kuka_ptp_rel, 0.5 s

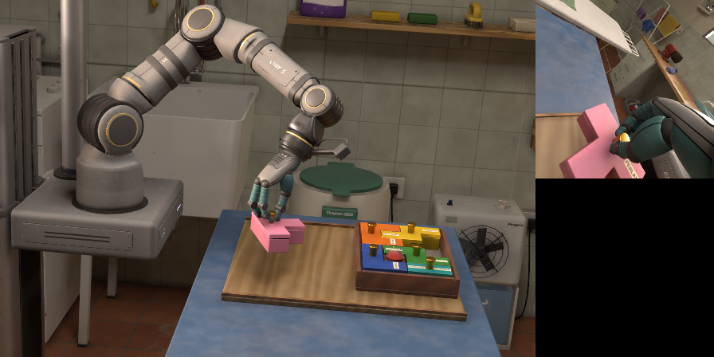R joints -40 45 -69 99 8 78 109, 394 -158 132, 0 0 -100, -77 -64 -1, 5, tips 12 30 105, 18 48 102, 2 48 101. Torso joints 575. Base. Camera 495 -1647 657, -7 95 -29, 99 9 6

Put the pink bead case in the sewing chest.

PTP_REL {A1 -2.99, A2 -5.29, A3 7.44, A4 -0.54, A5 -8.69, A6 -21.69, A7 -23.55}
GRIP(0.0)
